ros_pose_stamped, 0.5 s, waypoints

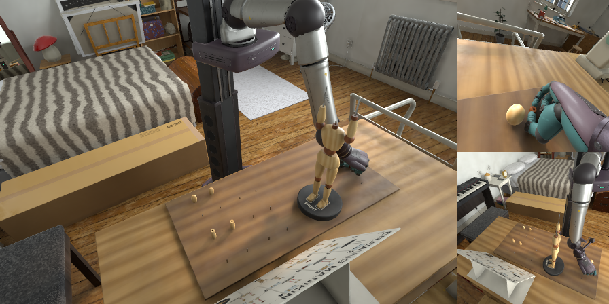R 579 3 5, -14 24 -96, 87 49 0, 4, tips 18 32 106, 18 59 108, 7 44 67, -9 41 60, -21 41 54. Base. Camera 764 -793 721, -55 53 -64, 74 67 -8
pose: {position: {x: 0.5787, y: 0.0027, z: 0.0052}, orientation: {x: -0.498, y: -0.856, z: -0.071, w: 0.121}}
gripper: {position: 0.0038}
thumb: {thumb_x: 0.0179, thumb_y: 0.0323, thumb_z: 0.1062}
index: {index_x: 0.0183, index_y: 0.0586, index_z: 0.1076}
middle: {middle_x: 0.0066, middle_y: 0.0436, middle_z: 0.0670}
ring: {ring_x: -0.0095, ring_y: 0.0409, ring_z: 0.0601}
little: {little_x: -0.0212, little_y: 0.0407, little_z: 0.0540}
base: {forward: 0.0000, left: 0.0000, turn_left: 0.000}

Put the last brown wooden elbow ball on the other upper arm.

pose: {position: {x: 0.5765, y: -0.0049, z: 0.0965}, orientation: {x: -0.498, y: -0.856, z: -0.071, w: 0.121}}
gripper: {position: 0.0018}
thumb: {thumb_x: 0.0175, thumb_y: 0.0335, thumb_z: 0.1062}
index: {index_x: 0.0184, index_y: 0.0562, index_z: 0.1064}
middle: {middle_x: 0.0065, middle_y: 0.0436, middle_z: 0.0669}
ring: {ring_x: -0.0095, ring_y: 0.0411, ring_z: 0.0600}
little: {little_x: -0.0210, little_y: 0.0407, little_z: 0.0538}
base: {forward: -0.0002, left: -0.0002, turn_left: 0.000}
